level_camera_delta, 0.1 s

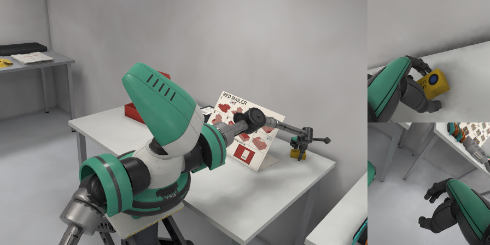R 60 781 489, 0 100 0, 85 0 53, 40, tips 15 19 124, 24 74 125, 6 74 125, -10 40 66, -22 39 60. L 669 835 1505, 2 98 17, -19 17 -97, 68, tips 15 -5 125, 23 -89 126, 6 -88 126, -10 -41 66, -21 -39 60. Base. Camera 858, 3 42 91, 100 -6 0

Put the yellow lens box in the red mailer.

R500500500t500500500i500500500m500500500r500500500l500501500 L500500500500500500494t500495500i500504500m500505500r500500500l500501500 B500500500
